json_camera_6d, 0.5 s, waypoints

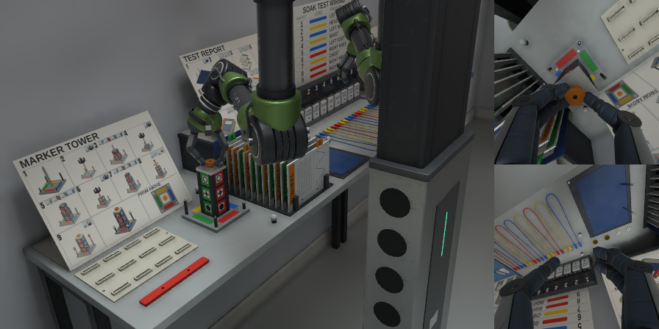R 350 -293 1633, -9 75 65, -87 26 -42, 50, tips 0 -34 145, 12 33 147, -12 33 147. L -103 -12 1335, 7 90 43, -99 10 -6, 18, tips 0 17 144, 12 -19 146, -12 -16 145. Base. Camera 715, -6 -90 -43
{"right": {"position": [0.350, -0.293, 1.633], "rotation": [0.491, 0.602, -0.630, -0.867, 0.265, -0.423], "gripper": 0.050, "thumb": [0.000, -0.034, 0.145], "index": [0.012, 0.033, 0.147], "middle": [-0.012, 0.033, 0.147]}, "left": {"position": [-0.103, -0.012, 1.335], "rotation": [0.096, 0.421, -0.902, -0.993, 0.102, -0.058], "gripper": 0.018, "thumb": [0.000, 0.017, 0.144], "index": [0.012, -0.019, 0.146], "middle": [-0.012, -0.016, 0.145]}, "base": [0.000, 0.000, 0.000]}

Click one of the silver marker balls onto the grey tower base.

{"right": {"position": [0.350, -0.293, 1.633], "rotation": [0.491, 0.602, -0.630, -0.867, 0.265, -0.422], "gripper": 0.050, "thumb": [0.000, -0.034, 0.145], "index": [0.012, 0.033, 0.147], "middle": [-0.012, 0.032, 0.146]}, "left": {"position": [-0.101, -0.013, 1.335], "rotation": [-0.705, 0.345, -0.620, -0.706, -0.257, 0.660], "gripper": 0.001, "thumb": [0.000, -0.012, 0.129], "index": [0.012, 0.006, 0.135], "middle": [-0.012, 0.003, 0.137]}, "base": [0.000, 0.000, 0.000]}
